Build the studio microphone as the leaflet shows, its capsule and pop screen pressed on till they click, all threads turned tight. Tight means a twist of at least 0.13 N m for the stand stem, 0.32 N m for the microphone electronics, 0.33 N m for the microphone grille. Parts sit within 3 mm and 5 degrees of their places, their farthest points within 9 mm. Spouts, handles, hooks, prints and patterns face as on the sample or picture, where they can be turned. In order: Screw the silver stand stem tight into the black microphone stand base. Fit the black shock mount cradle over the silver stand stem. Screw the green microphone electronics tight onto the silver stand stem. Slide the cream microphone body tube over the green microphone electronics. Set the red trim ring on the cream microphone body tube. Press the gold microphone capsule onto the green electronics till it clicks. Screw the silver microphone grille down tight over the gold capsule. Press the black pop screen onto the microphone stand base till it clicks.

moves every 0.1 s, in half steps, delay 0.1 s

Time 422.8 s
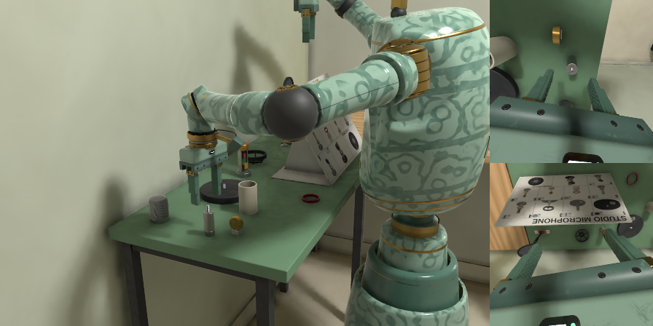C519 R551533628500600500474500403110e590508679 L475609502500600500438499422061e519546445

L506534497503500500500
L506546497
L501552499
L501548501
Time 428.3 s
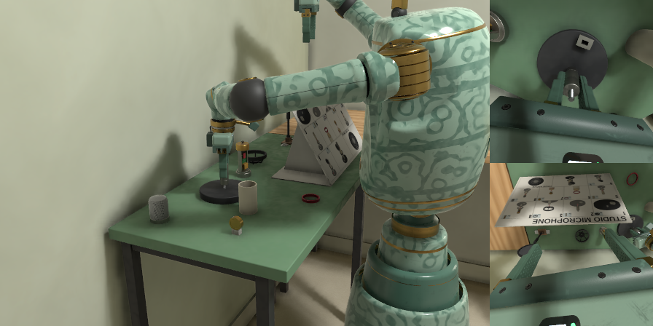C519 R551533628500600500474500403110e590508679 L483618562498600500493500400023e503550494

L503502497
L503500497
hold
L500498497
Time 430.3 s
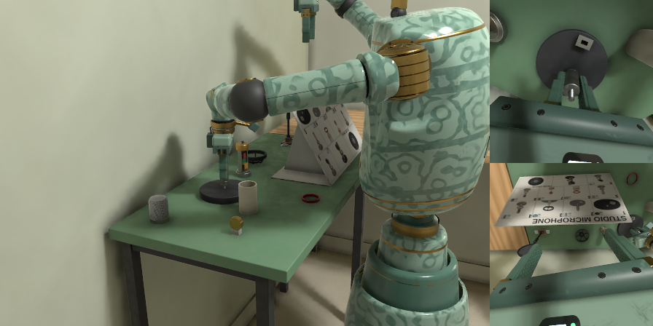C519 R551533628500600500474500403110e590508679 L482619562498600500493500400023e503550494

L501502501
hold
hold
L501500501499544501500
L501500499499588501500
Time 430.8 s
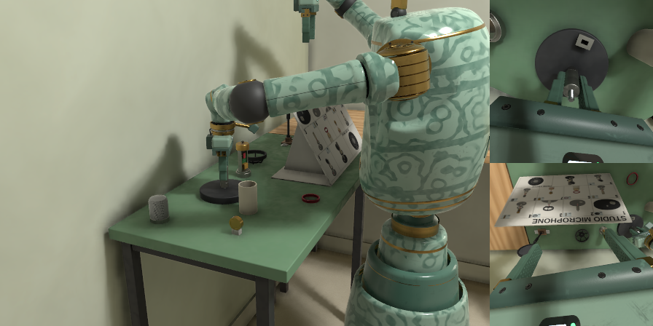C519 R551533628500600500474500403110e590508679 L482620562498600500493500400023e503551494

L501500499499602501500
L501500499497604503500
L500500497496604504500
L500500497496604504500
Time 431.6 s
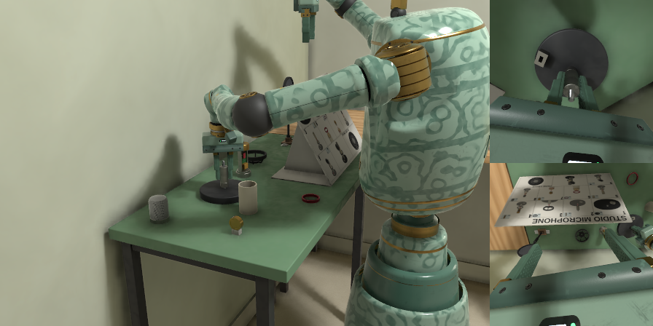C519 R551533628500600500474500403110e590508679 L482620562500600502400500500023e505558493

L496500496496604507500
L494500497496602507500
L494500497497604508500
L494500497498604507500
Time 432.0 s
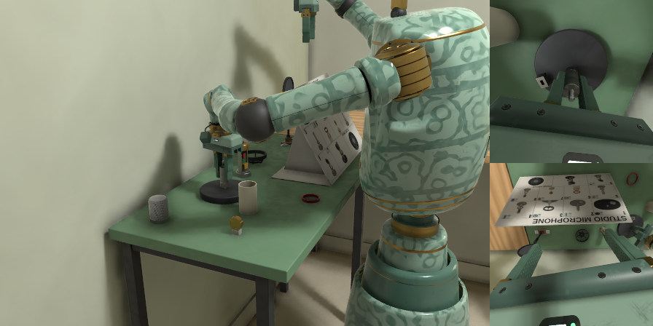C519 R551533628500600500474500403110e590508679 L483620562501600501431500572023e505561493

L493498498498602507500
L493498498498602507500
L494498500498604507500
L494498500500604506500
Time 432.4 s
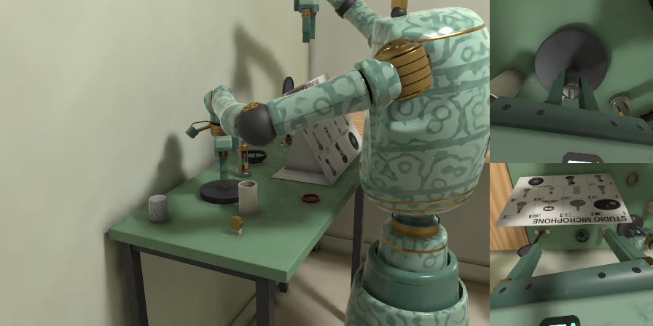C519 R551533628500600500474500403110e590508679 L482620562500600500502500600023e506564494

L493498501498604504500
L493498501497604506500
L496498501497602506500
L496498501497602506500
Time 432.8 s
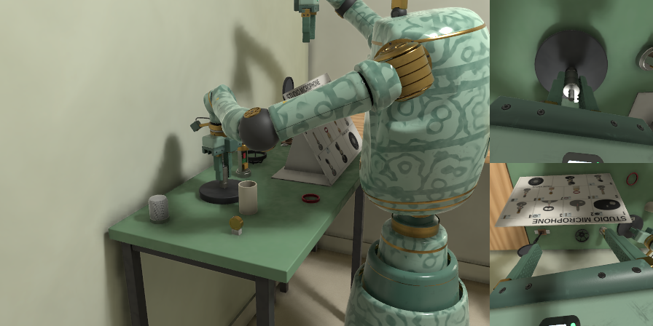C519 R551532628500600500474500403110e590508679 L482620562500600500573500568023e507567494

L497498503497604506500
L497498503497596506500
L497498503498560507500
hold
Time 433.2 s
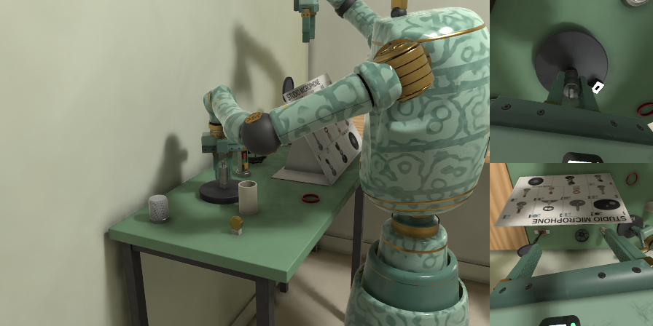C519 R551532627500600500474500403110e590508679 L482620562500600501600500498023e508569495

L497498503500504506500
hold
hold
L497498503500498506514
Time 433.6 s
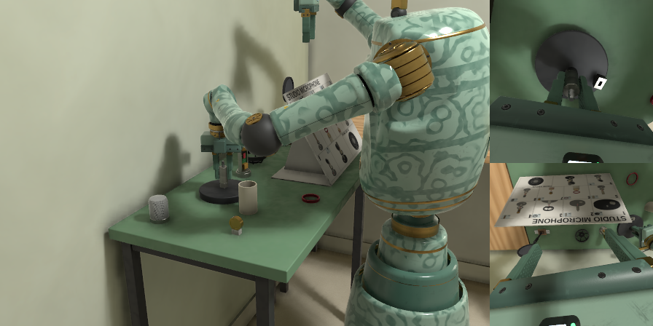C519 R551532628500600500474500403110e590508679 L482620562500600501599500488023e509569495

hold
hold
hold
L501500499499492501500
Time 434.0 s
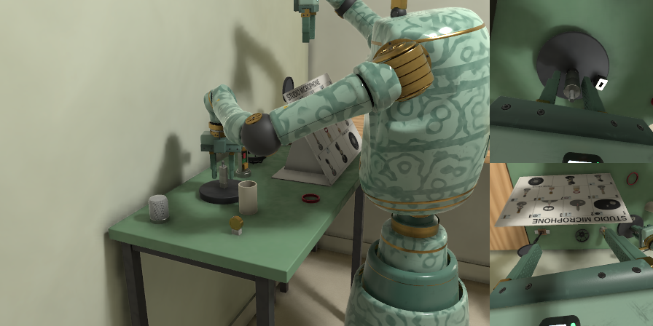C519 R551533628500600500474500403110e590508679 L482620562499600500599502489037e509569495

L501500499500456500500
L501498501503418500500
L500498500503400500500
L501498499503398500500
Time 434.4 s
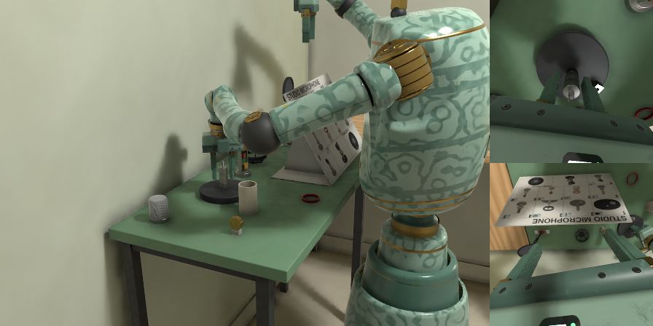C519 R551533628500600500474500403110e590508679 L482620562498600500598502521037e508568495

L501500499504398499500
L501500499504398499500
L501500499503398500500
L500498500501398499500
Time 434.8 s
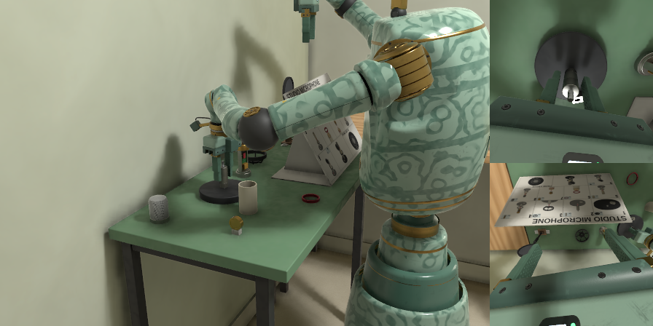C519 R551533628500600500474500403110e590508679 L482620562498600501554500584037e507566494

L500498500501398499500
L501498499503398500500
L501500499503398500500
L501500499504398499500
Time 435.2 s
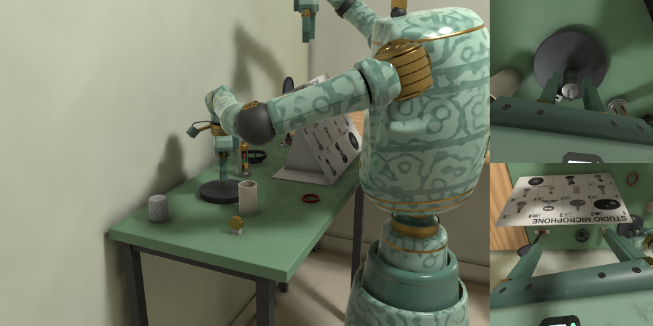C519 R551533628500600500474500403110e590508679 L482620562498600500479499598037e506562494

L501498499504398499500
L500498500501398499500
L500500500501398499500
L501500499503398500500
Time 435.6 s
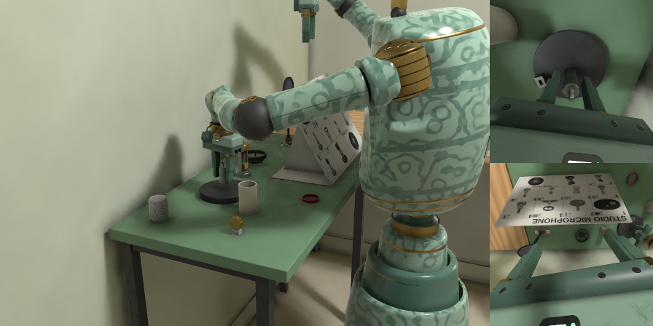C519 R551533628500600500474500403110e590508679 L482620562498600500416498555037e505559494

L501498499504398499500
L501498499504398499500
L500498500501398499500
L500500500501398499500
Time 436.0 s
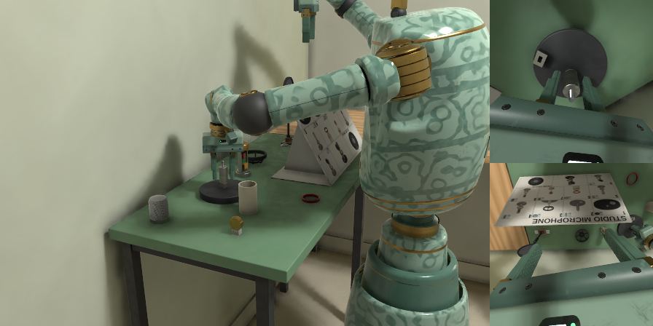C519 R551533628500600500474500403110e590508679 L482620562498600501402498480037e504556493

L501500499503398500500
L501498499503398500500
L501498499504396499500
L501498499504398499500
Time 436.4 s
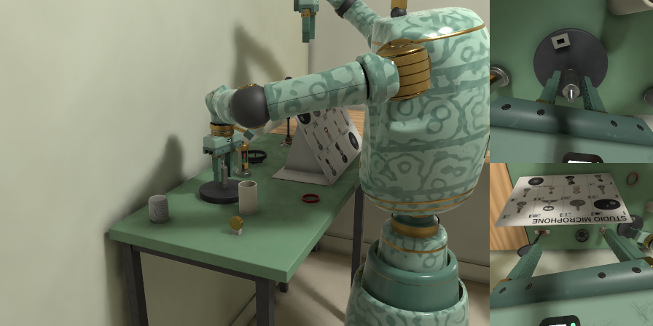C519 R551533628500600500474500403110e590508679 L482620562498600500445499417037e503553494

L501500499503398500500
L500500500501398499500
L500498500503398497500
L501498499503398500500
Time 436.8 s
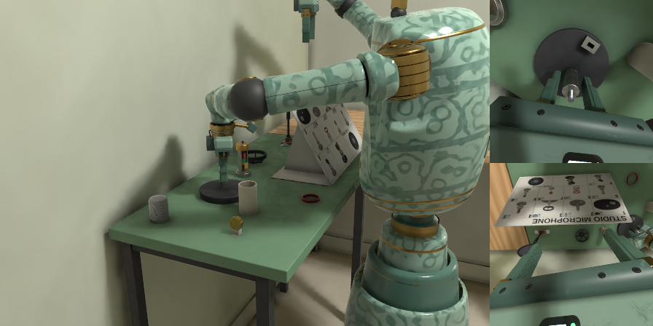C519 R551533628500600500474500403110e590508679 L482620562498600500520501402037e503549494

L501498499503398500500
L501500499503406500500
L501500499503440500500
hold
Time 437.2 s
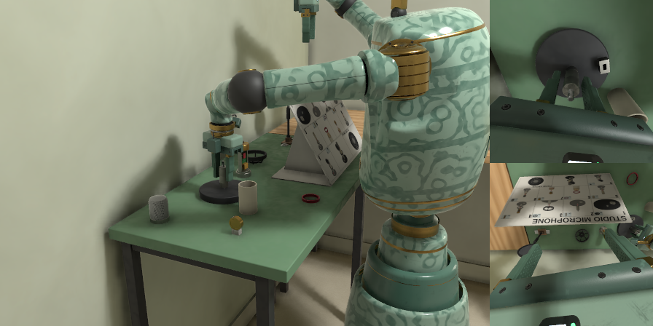C519 R551533628500600500474500403110e590508679 L482620562498600500582502443037e502545495

L500498500500498500500
L500498500500500500480
hold
hold
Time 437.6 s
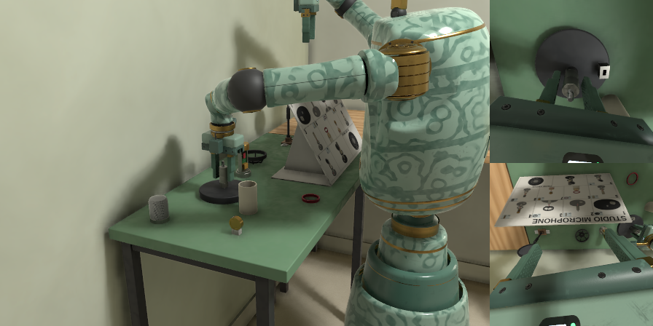C519 R551533628500600500474500403110e590508679 L482620562498600501587502451026e502545495

hold
L501498499499508501500
L500498500499546501500
L500498500499586501500
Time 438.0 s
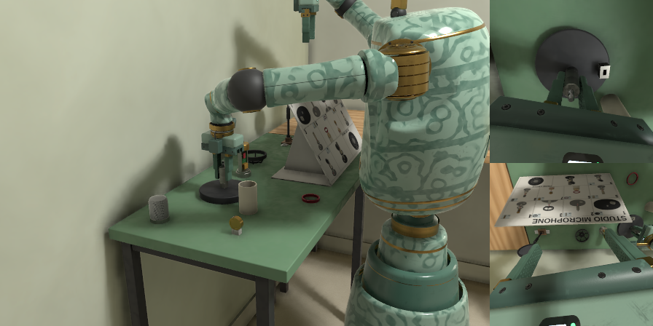C519 R551533628500600500474500403110e590508679 L482620562499600500586501449024e502545495

L500498500499604501500
L501498499497606503500
L501498499497606503500
L501498499497608503500
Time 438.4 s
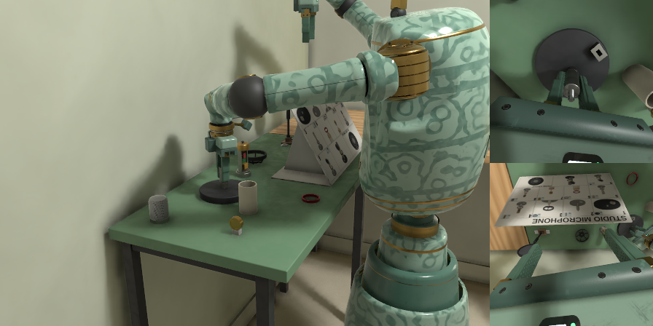C519 R551533628500600500474500403110e590508679 L482620562499600500530501405024e503549494

L501498499497608503500
L501498499497606503500
L501498499497606503500
L501498499496608504500
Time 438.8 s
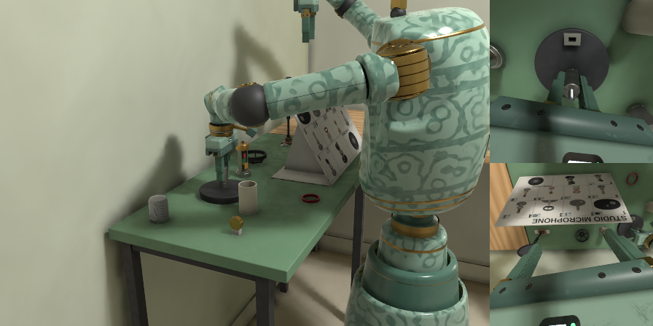C519 R551533628500600500474500403110e590508679 L482620562499600501451500413023e504553494

L500498497496608504500
L500498497496606504500
L500498497496606504500
L500498497497606506500
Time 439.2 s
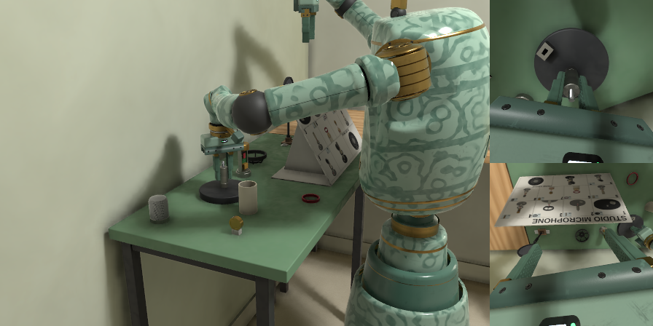C519 R551533628500600500474500403110e590508679 L482620562500600501403500476023e504557493

L499498496496608507500
L499498496496608507500
L497498497496606507500
L497498497497606506500
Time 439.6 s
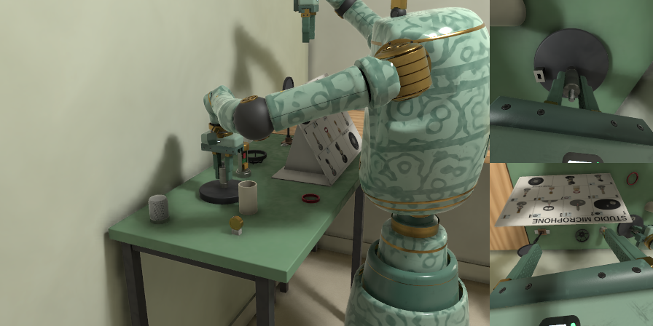C519 R551533628500600500474500403110e590508679 L482621562500600501416500554023e505560494

L497498497498606507500
L496498498498608507500
L496498498497608506500
L496498498498606504500
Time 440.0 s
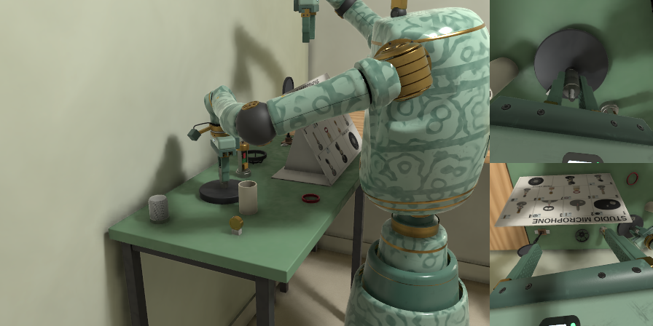C519 R551533628500600500474500403110e590508679 L482621562500600500482500598023e506563494

L497498500498606504500
L497498500498606504500
L497498500498606504500
L497498500497608506500
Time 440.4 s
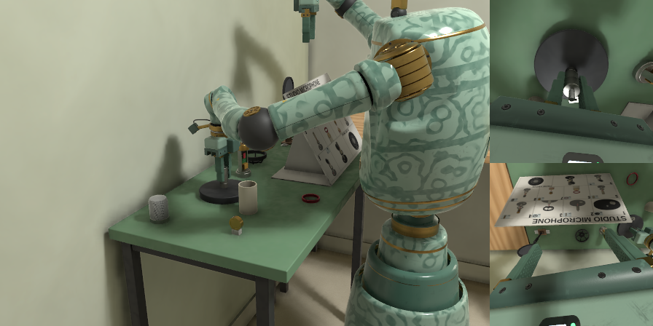C519 R551533628500600500474500403110e590508679 L482621562500600501559500581023e507566494

L497498500497608506500
L497498500497598506500
L499498501498560504500
L499498501500522506500
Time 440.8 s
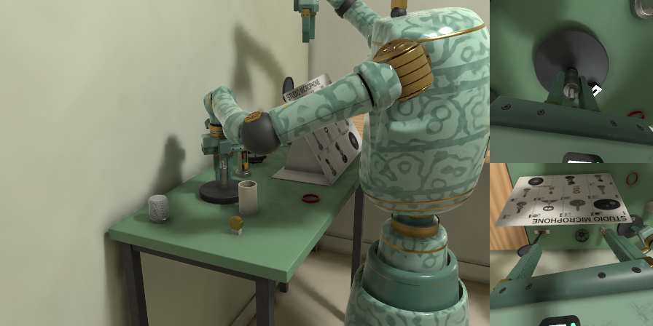C519 R551533628500600500474500403110e590508679 L482621562500600501599500514023e508569494

hold
hold
L499496501500500506514
hold
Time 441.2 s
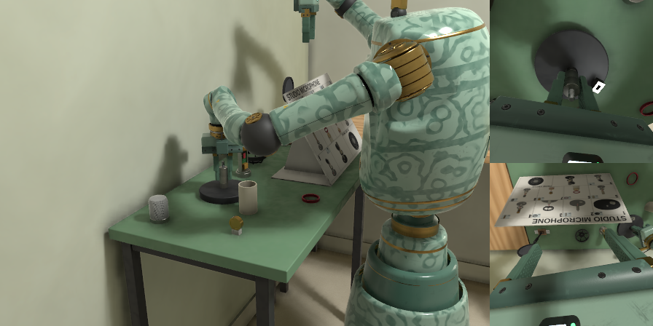C519 R551533628500600500474500403110e590508679 L482621562500600501600500504023e508569494

hold
hold
L500500500500492500500
L500500500500454500500
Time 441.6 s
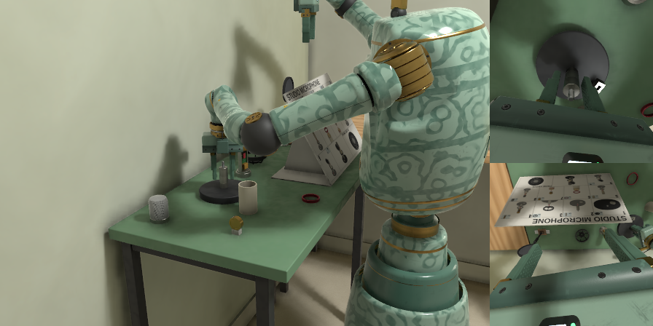C519 R551533628500600500474500403110e590508679 L482620562498600501600502504037e508569494

L501500499503414500500
L501500499504396499500
L501500499503394497500
L500498500501392499500
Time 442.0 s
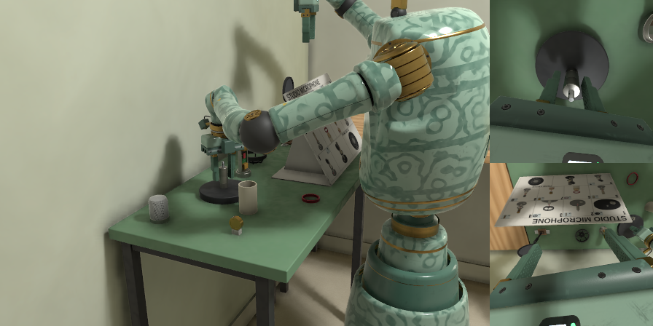C519 R551533628500600500474500403110e590508679 L482621562498600501583501555037e508567494

L500498500503392500500
L501498499503394500500
L501498499503394500500
L501500501504394499500
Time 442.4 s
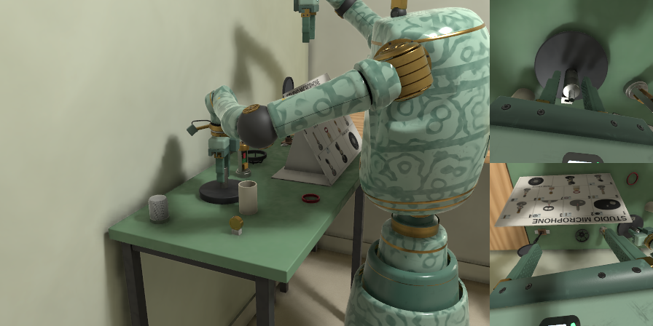C519 R551533628500600500474500403110e590508679 L482620562498600500517500599037e506564493

L500500500504394499500
L501498499501394499500
L501498499501394499500
L500498500504392499500
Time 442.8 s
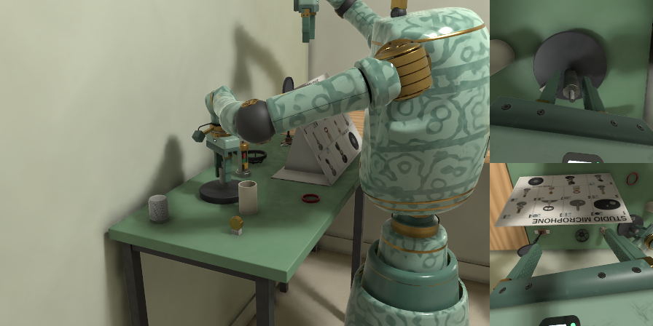C519 R551533628500600500474500403110e590508679 L482621562498600500440498580037e505561493

L500500500504392499500
L501500499501394499500
L501498499501394499500
L503498500504394499500
